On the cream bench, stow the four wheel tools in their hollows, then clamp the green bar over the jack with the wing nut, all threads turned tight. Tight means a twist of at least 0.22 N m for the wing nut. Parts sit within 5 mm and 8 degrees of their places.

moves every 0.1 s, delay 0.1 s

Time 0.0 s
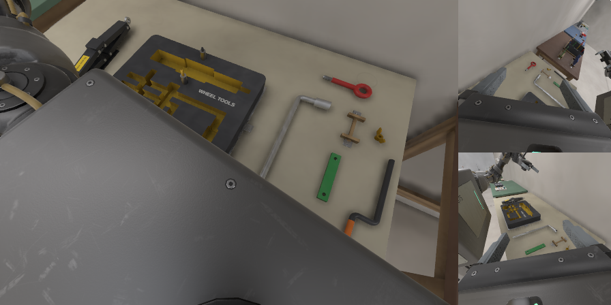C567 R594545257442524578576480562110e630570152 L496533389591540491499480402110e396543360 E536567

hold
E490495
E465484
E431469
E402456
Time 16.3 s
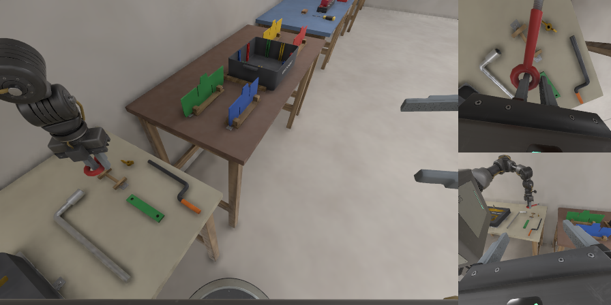C551 R566548303407524529524480595110e658574240 L411613336500600500598500520021e366525301 E500550

hold
hold
B499500502
B495500510
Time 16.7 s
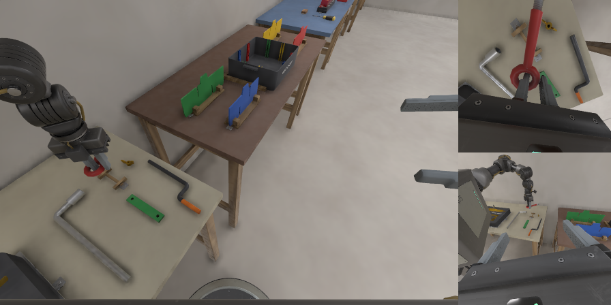C551 R566548303407524529524480595110e658574240 L411614336500600500598500520021e367525301 E500550

B490500522
R499499498 B485500534
L498498497 B480499545
L498498497501499500500 B475499555
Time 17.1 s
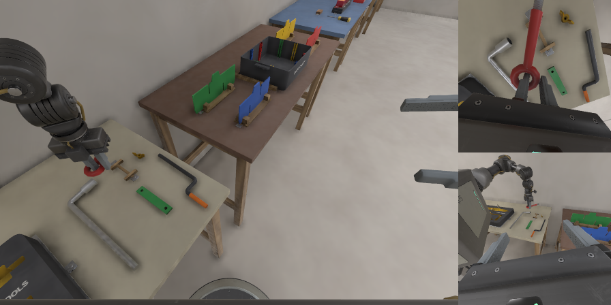C551 R566548303407524529524480595110e658573240 L411614336500600499598500520021e366525300 E500550

B471498562
R500500499 B468498568
B466498573
R500500499 L500499499 B465497577
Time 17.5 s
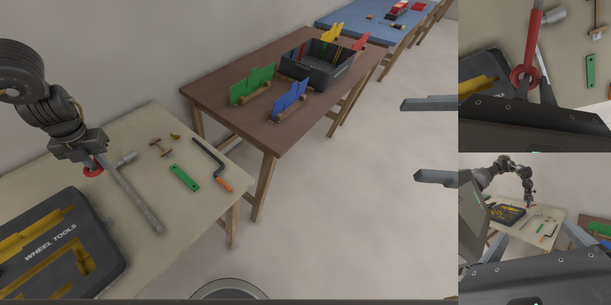C551 R566548304407524529524480595110e658573240 L411613336500600500598500521021e366525300 E500550

B463497581
B464497579
B465497574
B466497573
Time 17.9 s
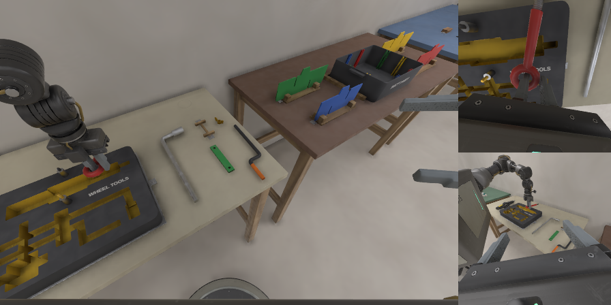C551 R566548304407524529524480595110e659573240 L411614336500600500598500521021e367525300 E500550

B468498568
B472498561
B475498554
L501499501 B479499545
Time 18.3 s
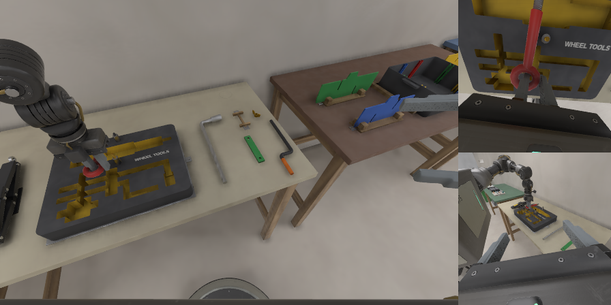C551 R566548304407524529524480595110e658573240 L411614336500600500598500521021e366525300 E500550

R501500500 B484499533
L502498501 B489499524
L502499502500501501500 B495499513
R502500501
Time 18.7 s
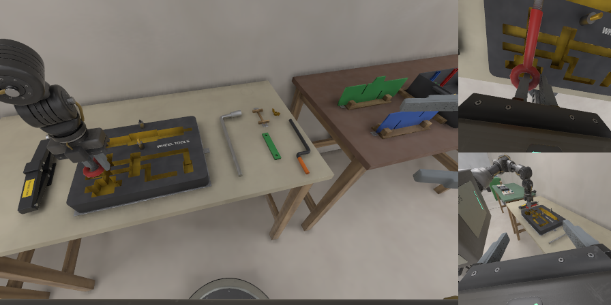C551 R566548304407524529524479595110e658573241 L411613336500600500598500521021e366525301 E500550

hold
L501499501
hold
hold
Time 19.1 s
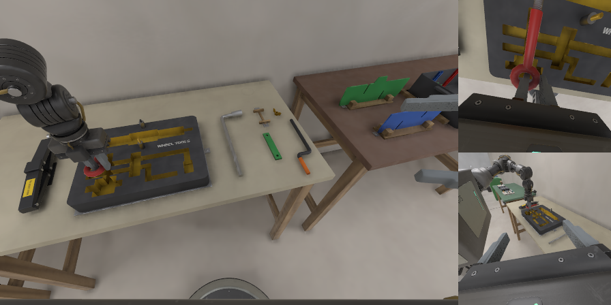C551 R566548303407524529524480595110e658573240 L411614336500600500598500520021e367525301 E500550

R500500499
hold
hold
hold
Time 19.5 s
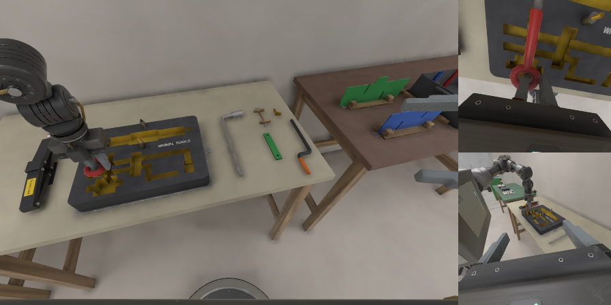C551 R566548303407524529524480595110e658574240 L411614336500600500598500520021e367525301 E500550

hold
L499508497500499500500 B500500500
L498518494501498500500
L497524493501498500500
L497525494
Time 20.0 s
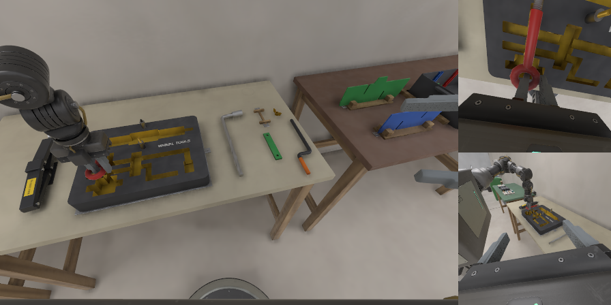C551 R566548303407524529524480595110e658574240 L411619335500600500598500522021e365529301 E500550

L498521496500499500500
L499514498
L500507500
L501503500
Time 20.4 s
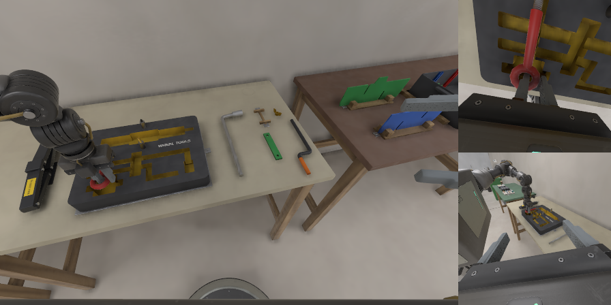C551 R566548303407524529524480595110e658574240 L410627334500600500597500523021e365533301 E500550

hold
L500499500
hold
L500499500
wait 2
L500505500500501501500
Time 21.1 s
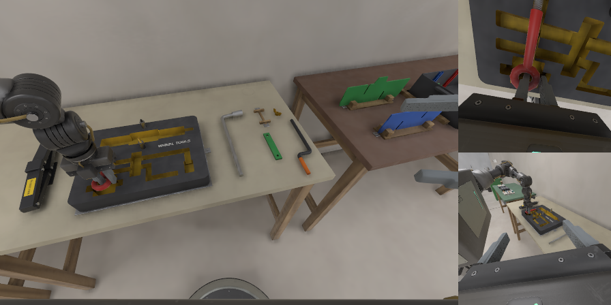C551 R566548303407524529524480595110e658574240 L410628334500600500597500523021e365534302 E500550

L500512500500503501500
L500515500
L500514500
L500514500
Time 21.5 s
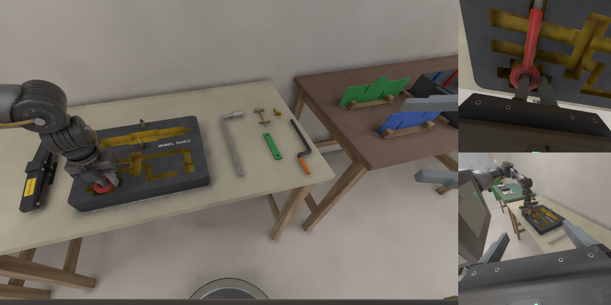C551 R566548303407524529524480595110e658574240 L410633334500600500598500521021e366537303 E500550

L500514499e503506504
L500512499e502505503
L500511500e501505502
L500508500
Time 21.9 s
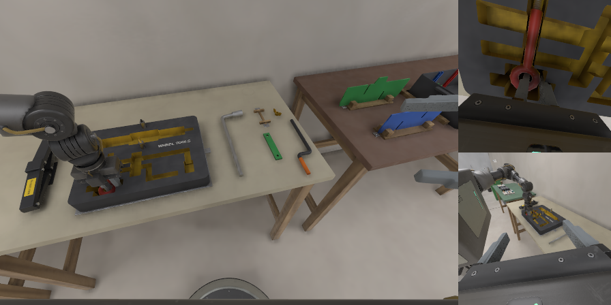C551 R566548303407524529524480595110e658574240 L410639334500600500598500521021e367540305 E500550

L500504500
hold
hold
L500500499500500500510
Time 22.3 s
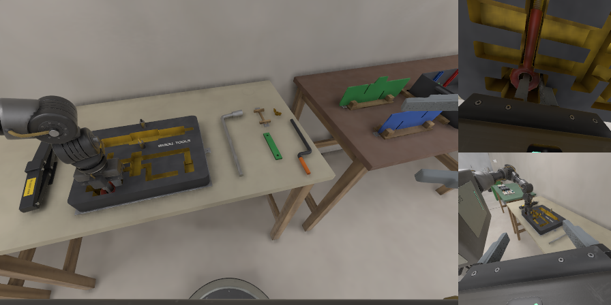C551 R566548303407524529524480595110e658573240 L410641334500600500598500521021e367540305 E500550

L500500500500500500507
hold
hold
L500498499
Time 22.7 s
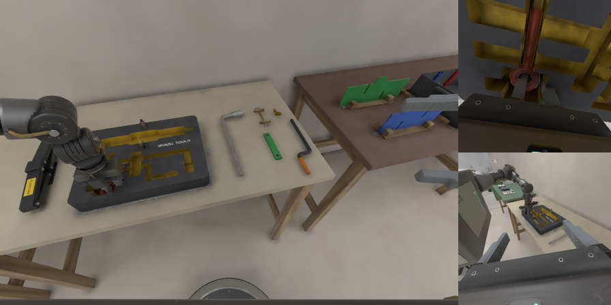C551 R566548303407524529524480595110e658573240 L410641334500600500598500521028e367541305 E500550

L500488499
L501475501501500500500
L510465505503500503500
L522462510505500506500
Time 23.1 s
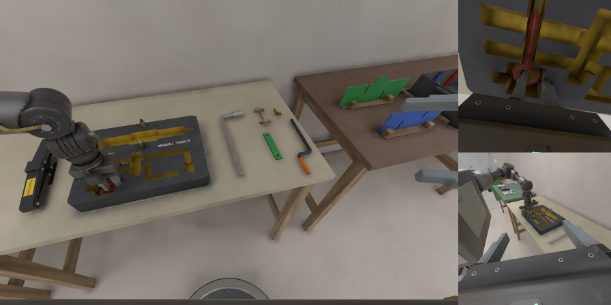C551 R566548303407524529524480595110e658573240 L412632335499600502598501521028e367535305 E500550

L538471518508500508500e539475532
L551482525511499508500e556479542
L557491527513499507500e564486543
L559494527514500505500e570486538
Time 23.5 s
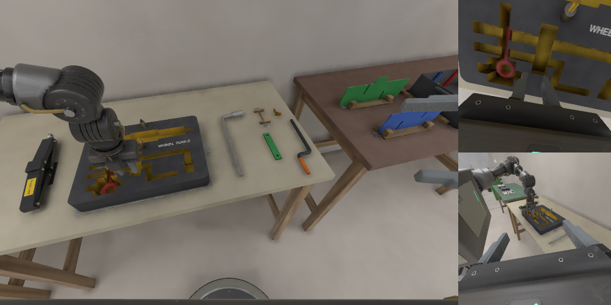C551 R566548303407524529524480595110e658574240 L431623344487598517597509522028e388527320 E500550

L557497526514501503500e570486530
L558498527513501501500e568493524
L559500527511500500500e562501519
L559502527509500499500e558506514
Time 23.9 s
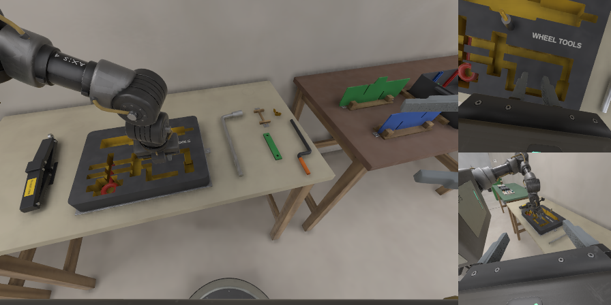C551 R566548303407524529524480595110e658574240 L456623355485593534597507523028e417524331 E500550

L558504527507501498500e554509510
L558505527506501498500e551512507
L557507527504500498500e551513504
L556510528502500498500
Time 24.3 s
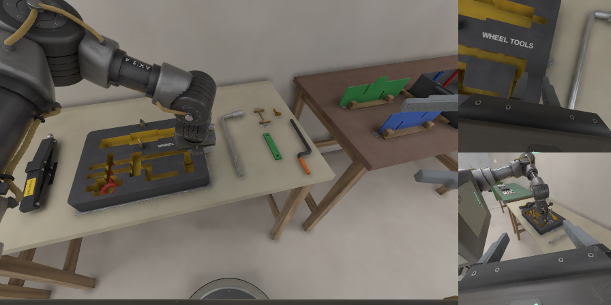C551 R566548303407524529524480595110e658573240 L480625366487590542597503524028e440528334 E500550

L553513528501501498500
L548515527501501498500
L537517523e533526497
L526518519501500498500
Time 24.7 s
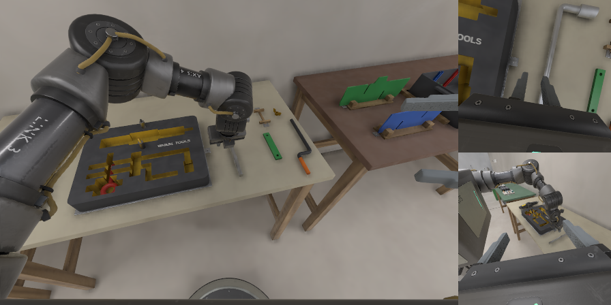C551 R566548303407524529524480595110e658573240 L501631377489590543597501523028e458538333 E500550

L513516515
L505513511
L501508506
L499505503
